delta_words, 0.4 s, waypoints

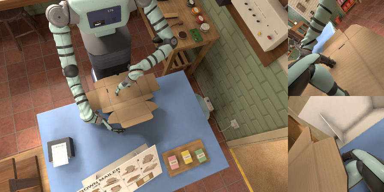R -47 1123 246, 93 7 35, 33 22 -92, 81, tips 13 -10 103, 18 89 104, 3 90 105. L -47 1156 471, 2 100 -4, 82 1 58, 81, tips 13 10 103, 18 -89 104, 4 -88 105. Base. Camera 2031, 8 93 35, 100 -8 0

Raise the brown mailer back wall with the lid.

R left 4 up 7 away 9 tipnear 1 tipleft 1t505496498i500500500m500500500 L right 6 down 8 near 4 tipnear 6 cw 10 tipright 5t500500500i500500500m500500502 B500500500
